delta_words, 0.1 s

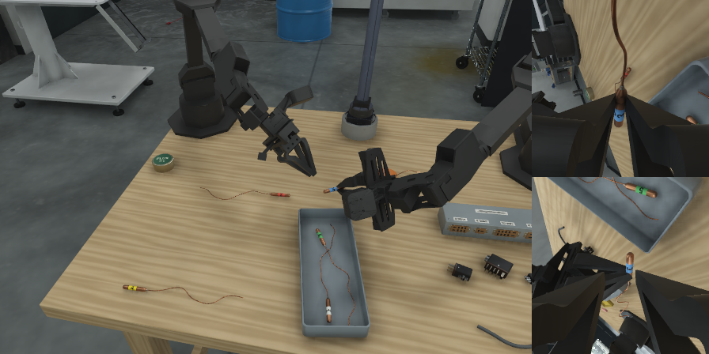R 69 490 631, 67 66 -35, -22 62 75, 23. L 132 529 616, -61 49 62, 19 85 -49, 7. Camera 629, -2 62 78, 100 4 0

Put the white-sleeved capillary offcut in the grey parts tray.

R right 15 down 13 near 3 tipaway 1 tipright 1 L tipaway 0 close 3
